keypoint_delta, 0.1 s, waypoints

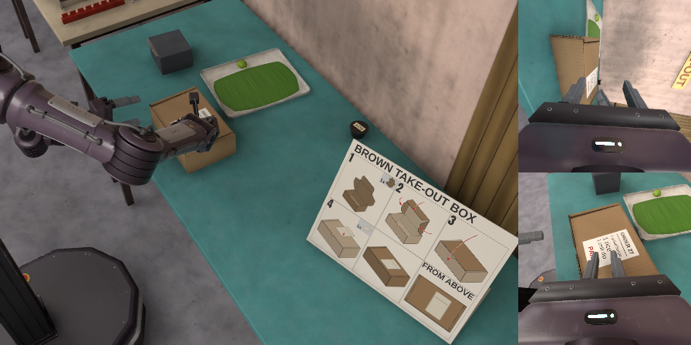R -186 1140 1127, -23 61 76, 95 -2 30, 21. L -343 1111 1154, 84 18 52, 15 -98 9, 70. Base. Camera 1254, 0 77 64, 100 0 0

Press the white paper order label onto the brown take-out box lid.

R510467471463503487539500512 L498500500502500499502500498 B500500500
